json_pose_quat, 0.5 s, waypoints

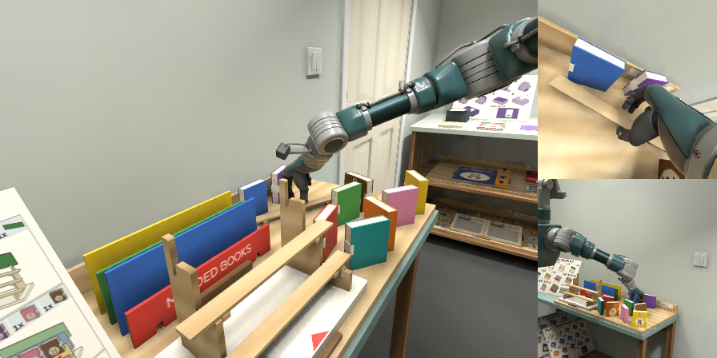R 617 -261 46, 0 0 -100, 92 -40 0, 37, tips 15 21 124, 24 73 125, 6 73 125, -10 40 66, -22 39 60. Base. Camera 219 344 373, 59 -74 -34, -79 -61 -5
{"arm": {"position": [0.617, -0.261, 0.046], "rotation": [0.002, 0.837, 0.548, 0.000], "gripper": 0.037, "thumb": [0.015, 0.021, 0.124], "index": [0.024, 0.073, 0.125], "middle": [0.006, 0.073, 0.125], "ring": [-0.010, 0.040, 0.066], "little": [-0.022, 0.039, 0.060]}, "base": [0.000, 0.000, 0.000]}

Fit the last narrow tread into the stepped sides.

{"arm": {"position": [0.617, -0.261, 0.036], "gripper": 0.023, "thumb": [0.015, 0.028, 0.124], "index": [0.024, 0.066, 0.125], "middle": [0.006, 0.064, 0.125], "ring": [-0.010, 0.041, 0.065], "little": [-0.021, 0.039, 0.060]}}
